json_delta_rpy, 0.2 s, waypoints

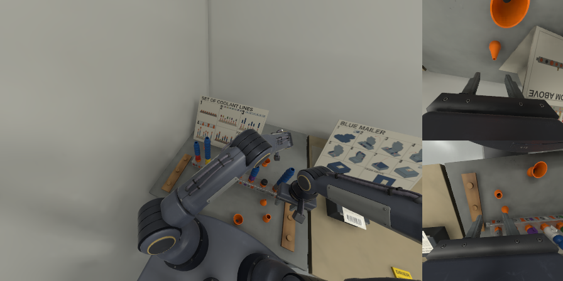R 321 -165 152, 0 0 -100, 0 100 0, 45. L 692 -63 93, 61 16 -78, -26 97 0, 56. Base. Camera 45 30 742, 60 27 -75, 40 -92 0

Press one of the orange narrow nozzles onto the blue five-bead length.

{"right": {"position": {"x": 0.1, "y": 0.1, "z": -0.1}, "rotation": {"roll": -0.1, "pitch": 0.0, "yaw": 0.0}}, "left": {"position": {"x": -0.7, "y": 0.5, "z": -19.0}, "rotation": {"roll": -0.1, "pitch": -0.1, "yaw": -0.1}}, "base": {"forward": 0.1, "left": 0.0, "turn_left": 0.0}}
